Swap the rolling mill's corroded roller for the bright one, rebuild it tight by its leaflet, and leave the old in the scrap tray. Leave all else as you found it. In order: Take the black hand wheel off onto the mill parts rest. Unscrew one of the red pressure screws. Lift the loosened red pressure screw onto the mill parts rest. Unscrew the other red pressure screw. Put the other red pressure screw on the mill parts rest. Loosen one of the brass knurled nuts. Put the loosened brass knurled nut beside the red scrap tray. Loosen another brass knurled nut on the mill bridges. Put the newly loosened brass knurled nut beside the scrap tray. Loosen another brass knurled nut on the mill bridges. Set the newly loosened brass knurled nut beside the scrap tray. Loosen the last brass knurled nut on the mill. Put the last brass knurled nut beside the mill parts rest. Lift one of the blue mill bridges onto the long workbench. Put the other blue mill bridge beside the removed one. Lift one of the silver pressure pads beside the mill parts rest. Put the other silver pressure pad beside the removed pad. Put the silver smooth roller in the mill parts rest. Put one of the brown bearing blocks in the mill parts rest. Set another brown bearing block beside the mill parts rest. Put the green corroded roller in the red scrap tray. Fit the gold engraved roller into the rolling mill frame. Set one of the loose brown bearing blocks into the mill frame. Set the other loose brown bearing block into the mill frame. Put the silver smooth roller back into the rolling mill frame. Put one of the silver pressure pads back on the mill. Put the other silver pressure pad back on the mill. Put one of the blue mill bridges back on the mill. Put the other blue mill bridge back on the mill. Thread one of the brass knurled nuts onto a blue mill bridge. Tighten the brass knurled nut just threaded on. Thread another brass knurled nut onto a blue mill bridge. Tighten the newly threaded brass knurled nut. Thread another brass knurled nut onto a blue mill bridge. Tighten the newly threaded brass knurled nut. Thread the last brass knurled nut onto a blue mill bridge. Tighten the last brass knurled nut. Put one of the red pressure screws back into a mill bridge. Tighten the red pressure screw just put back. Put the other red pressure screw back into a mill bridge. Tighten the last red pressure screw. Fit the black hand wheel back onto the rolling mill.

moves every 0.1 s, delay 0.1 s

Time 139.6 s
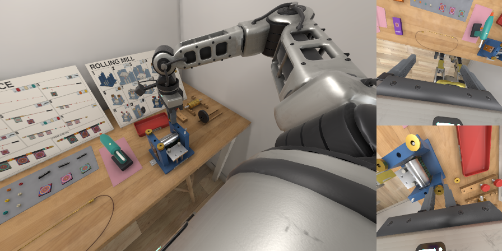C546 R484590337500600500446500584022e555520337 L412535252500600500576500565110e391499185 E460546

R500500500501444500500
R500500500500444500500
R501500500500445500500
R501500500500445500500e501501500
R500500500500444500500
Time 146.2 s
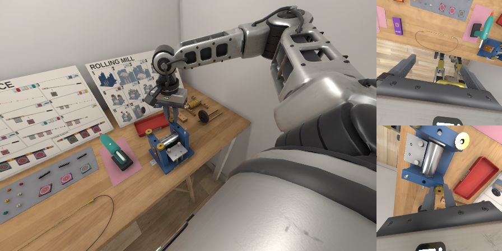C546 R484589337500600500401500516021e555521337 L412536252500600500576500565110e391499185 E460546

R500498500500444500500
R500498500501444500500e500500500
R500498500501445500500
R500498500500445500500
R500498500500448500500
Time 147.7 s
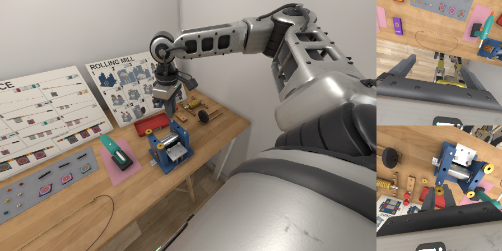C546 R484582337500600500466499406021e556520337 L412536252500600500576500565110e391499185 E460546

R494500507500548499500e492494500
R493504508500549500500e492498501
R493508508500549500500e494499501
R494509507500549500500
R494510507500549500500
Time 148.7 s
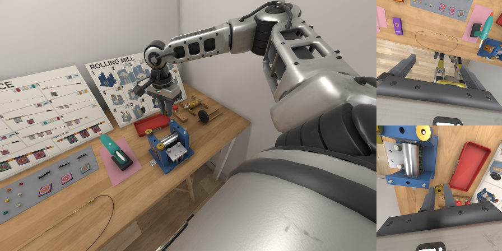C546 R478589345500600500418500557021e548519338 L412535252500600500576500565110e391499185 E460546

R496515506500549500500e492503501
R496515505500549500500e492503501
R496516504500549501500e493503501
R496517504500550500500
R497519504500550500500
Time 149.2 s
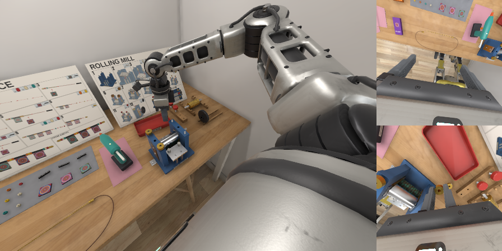C546 R475599348500600500506500600021e543521339 L412535252500600500576500565110e391499185 E460546

R497521504501549500500
R498523503501549500500
R498523501500546500500
R500520501500529501500
R501517500e496503500
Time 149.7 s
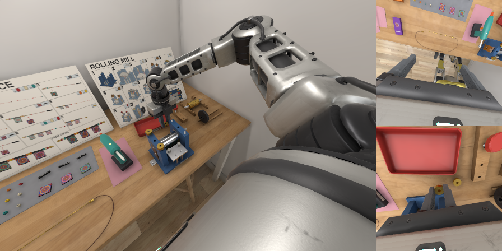C546 R474611349500600500576500565021e539525339 L412535252500600500576500565110e391499185 E460546

R500516500500501500500e495503500
R499515500
R500515500
R500514500
R500509500
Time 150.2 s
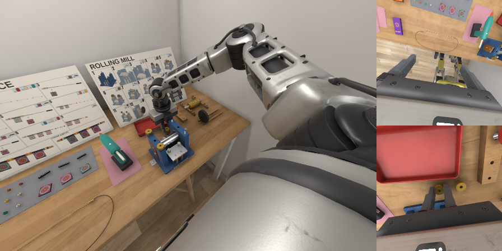C546 R474619349500600500576500564021e536529339 L412535252500600500576500565110e391499185 E460546

hold
hold
hold
R500502500500501500515
hold
R500502500500500500500
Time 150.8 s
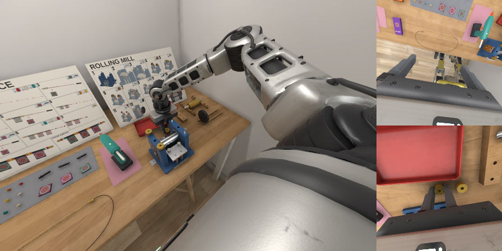C546 R474619349500600500577500564036e536529340 L412535252500600500576500565110e391499185 E460546

hold
R500494500
R500484500
R500477500
R500476500
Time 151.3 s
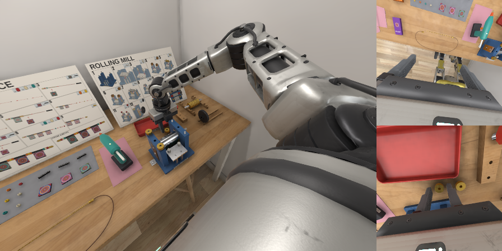C546 R474615349500600500577500564036e537528339 L412535252500600500576500565110e391499185 E460546

R499472496500509500500
R496465487500525500500
R493461477500539500500
R490461470499548500500e496473494
R488464465499552500500
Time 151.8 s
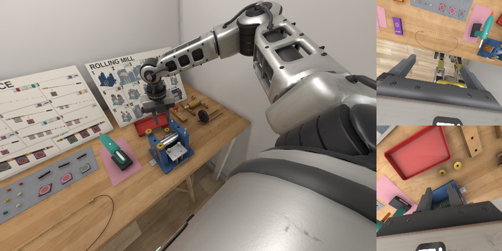C546 R472597342500600500596500526036e540519338 L412535252500600500576500565110e391499185 E460546

R488468462500553500500
R488477462500552500500
R489487464499550500500e483481491
R491498473499537500500e484487493
R496507487499518500500
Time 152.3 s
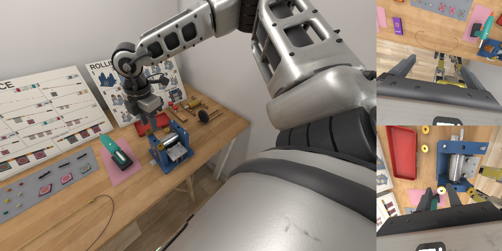C546 R466585322500600501578501438036e533506334 L412536252500600500576500565110e391499185 E460546

R499513497
R500514500
R500511500
hold
hold
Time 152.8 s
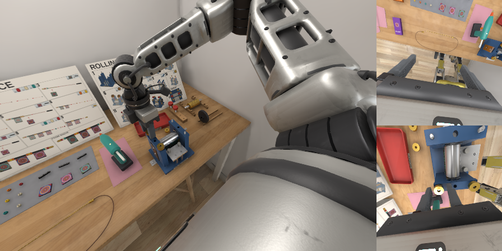C546 R465591320500600500572500431036e530507334 L412536252500600500576500565110e391499185 E460546

hold
R500500501500477500464
R500500501500454500500
R500500501500445500500
R501500501500444500500e501506502
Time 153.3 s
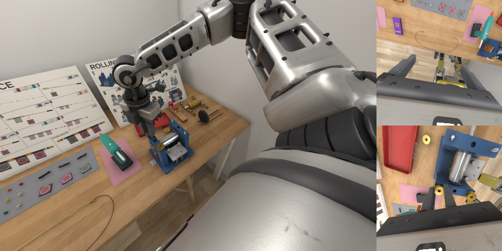C546 R465591321500600500595500468021e531509335 L412536252500600500576500565110e391499185 E460546

R500500501501444500500
R500500501501445500500
R500500501500445500500
R500500501500444500500
R500500501500444500500e501504501
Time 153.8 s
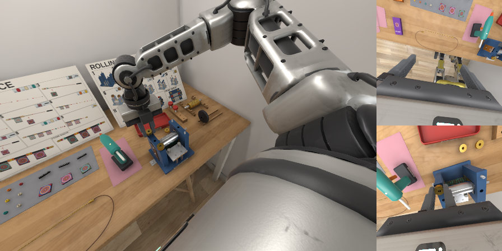C546 R465591321500600500575500566021e532513336 L412536252500600500576500565110e391499185 E460546

R500500501500445500500
R500500501501445500500
R500500501501445500500
R500500500500444500500
R500500500500444500500e500503501
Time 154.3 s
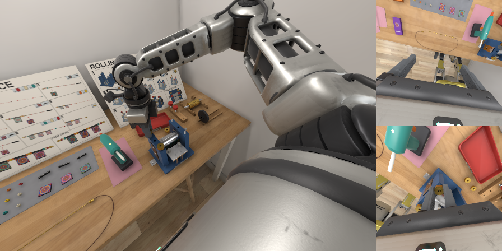C546 R465590321500600500481500598021e533516337 L412535252500600500576500565110e391499185 E460546

R500500500501445500500
R500500500501445500500
R500500500500444500500
R500500500500444500500e502503501
R500500500500445500500
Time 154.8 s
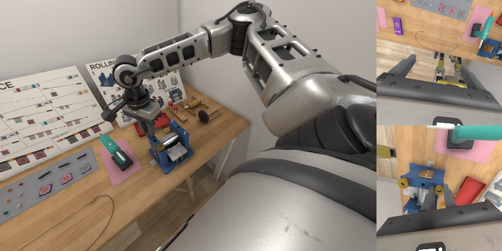C546 R465591321500600500405500532021e533519338 L412536252500600500576500565110e391499185 E460546

R500500500500445500500
R500500500500444500500
R500500500500444500500e500501500
R500500500500444500500
R500500500500445500500
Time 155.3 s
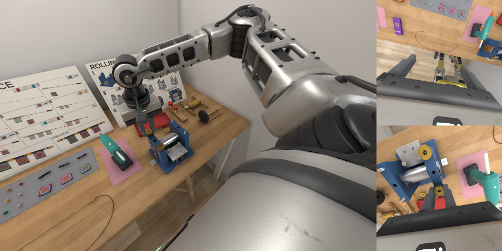C546 R465590321500600500425500434021e533520338 L412535252500600500576500565110e391499185 E460546

R501500500500445500500
R501500500500448500500
R501500500500467500500e500499500
hold
hold
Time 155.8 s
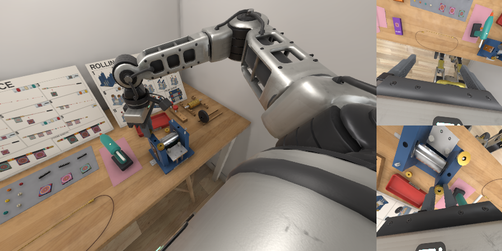C546 R465591321500600500495500400021e534522339 L412536252500600500576500565110e391499185 E460546

hold
R501500500500523500515
R501500500500547500500
R500500500500556500500
R499500500500556500500e499495499
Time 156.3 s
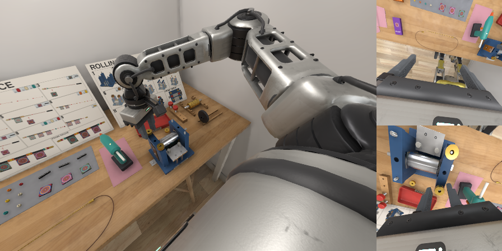C546 R465591321500600500453500412036e534522338 L412536252500600500576500565110e391499185 E460546

R500500500500555500500
R500499500500555500500
R500500500500555500500e500495499
R500500500500556500500
R500500500500556500500
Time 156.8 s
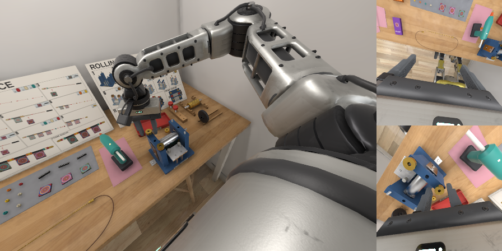C546 R465590321500600500400500496036e533519338 L412535252500600500576500565110e391499185 E460546

R500500500500555500500e499495499
R500500500500555501500
R500500500500556501500
R500500500500556500500e498493498
R500500500500555500500
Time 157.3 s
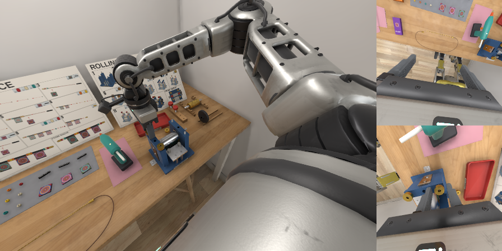C546 R465591321500600500447500585036e533518338 L412536252500600500576500565110e391499185 E460546

R500500500500555500500
R500500500500555500500
R499500500500555500500e498493498
R500500500500556500500
R500500500500556500500
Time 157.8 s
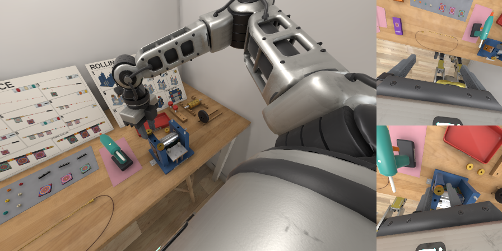C546 R465591321500600500546500589036e532514337 L412536252500600500576500565110e391499185 E460546

R500500500500555500500
R500500500500555500500e498492497
R500500500500556500500
R500499500500556500500
R500500500500555500500
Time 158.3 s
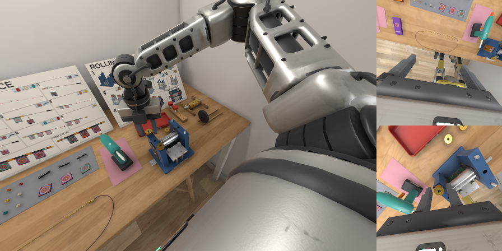C546 R465590321500600500600500505036e531511335 L412535252500600500576500565110e391499185 E460546

R500500500500555500500e497490496
R500500500500552500500
R500500500500532500500
R500500500500511500500
R500500500
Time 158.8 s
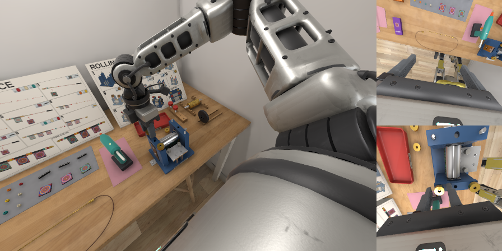C546 R465590321500600500573500431036e530507334 L412535252500600500576500565110e391499185 E460546

hold
R500500500500496500464
R500500500500477500500
R500500500500456500500
R500500500500446500500
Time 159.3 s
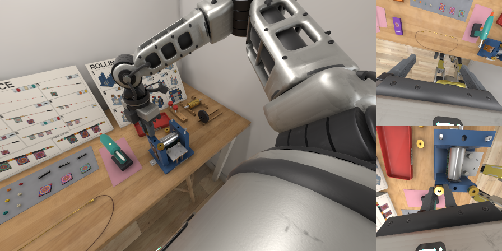C546 R465590321500600500587500450022e530508334 L412535252500600500576500565110e391499185 E460546

R500500500500445500500e502507503
R500500500500445500500
R500500500500444500500
R500500500500444500500e502505502
R500500500500445500500
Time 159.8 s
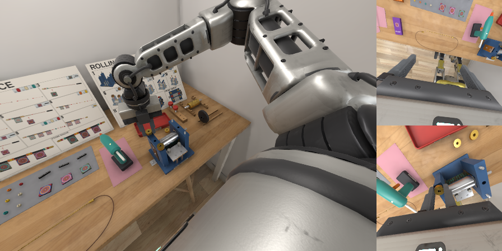C546 R465590321500600500587500549022e532512336 L412536252500600500576500565110e391499185 E460546

R500500500500445500500
R500500500500444500500
R500500500500444500500e501504501
R500500500500445500500
R500500500500445500500
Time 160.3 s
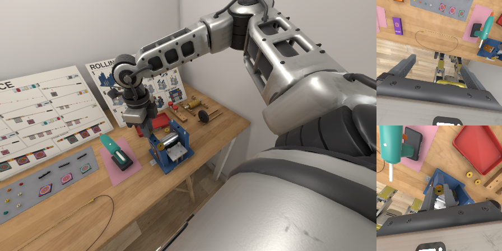C546 R465590321500600500491500600022e533516337 L412536252500600500576500565110e391499185 E460546

R500500500501444500500
R500500500501444500500e501503501
R500500501500445500500
R500500501500445500500
R500500501500444500500
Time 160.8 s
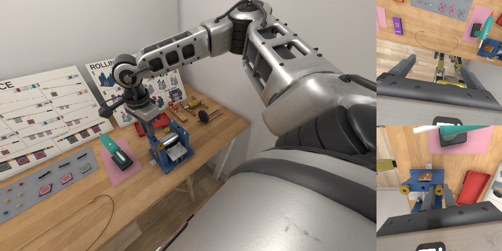C546 R465590321500600500414500552022e533518338 L412536252500600500576500565110e391499185 E460546

R500500501500444500500e500501500
R500500501500445500500
R500500501500445500500
R500500501500445500500
R500500501500444500500
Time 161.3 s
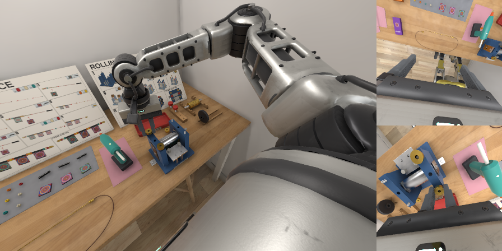C546 R465590321500600500412500452022e533520338 L412535252500600500576500565110e391499185 E460546

R500500501500444500500e500500500
R500500501500445500500
R500500500500449500500
R500500500500468500500
R500500500500488500500
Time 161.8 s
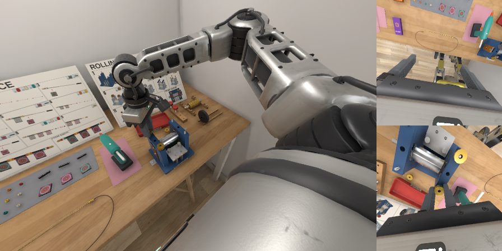C546 R465590321500600500491500400022e534522338 L412535252500600500576500565110e391499185 E460546

hold
hold
R500500500500523500514
R500500500500547500500
R500500500500555500500e499495499
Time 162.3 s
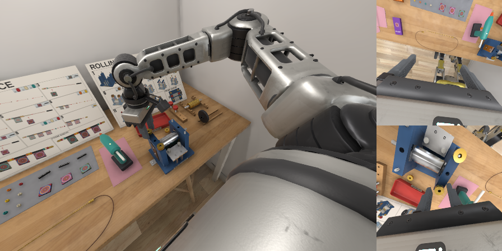C546 R465590321500600500472500404036e534522338 L412535252500600500576500565110e391499185 E460546

R500500500500555500500
R500500500500555500500
R500500500500556501500e500495499
R500500500500556500500
R500500500500555500500
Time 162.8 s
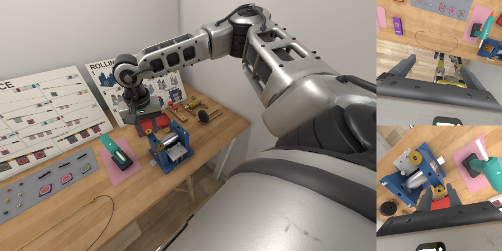C546 R465590321500600500403500476036e534520338 L412536252500600500576500565110e391499185 E460546

R500500500500555500500
R500500500500555500500e498493498
R500500500500556500500
R500500500500556500500
R500500500500555500500
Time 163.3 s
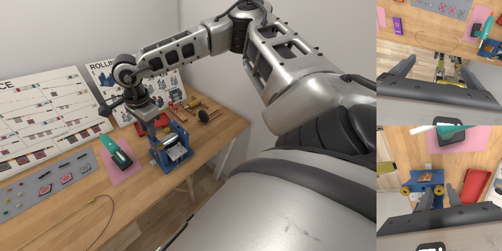C546 R465590321500600500430500572036e533517337 L412536252500600500576500565110e391499185 E460546

R500500500500555500500e498493498
R500500500500555501500
R500500500500556500500
R500500500500556500500
R500500500500555500500
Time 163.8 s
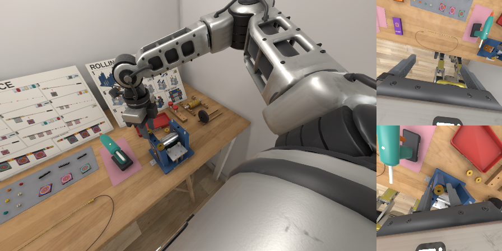C546 R465590321500600500527500596036e532515337 L412535252500600500576500565110e391499185 E460546

R500500500500555500500e498491497
R500500500500556500500
R500500500500556500500
R500500500500555500500
R500500500500555500500
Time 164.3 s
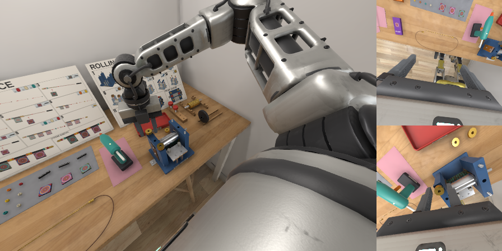C546 R465590321500600500597500525036e532511336 L412535252500600500576500565110e391499185 E460546

R500500500500555500500e497490496
R500500500500555500500
R500499500500552500500
R500500500500533500500
hold
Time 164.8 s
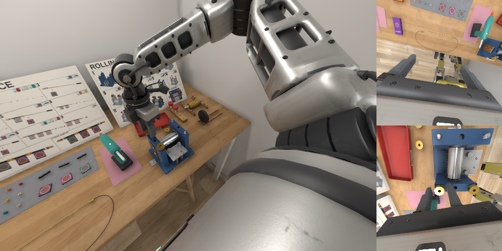C546 R465590321500600500575500434036e530507334 L412535252500600500576500565110e391499185 E460546

hold
hold
R500500500500477500464
R500500500500454500500
R500500500500445500500
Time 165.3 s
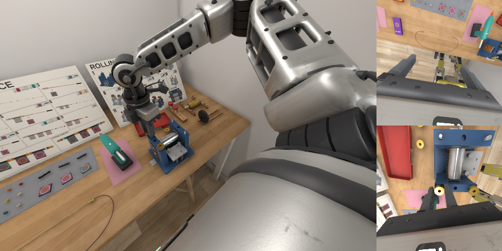C546 R465590321500600500586500450022e530508334 L412535252500600500576500565110e391499185 E460546

R500500500500444500500e501505502
R500500500500444500500
R500500500500445500500
R500500500500445500500
R500500500500444500500
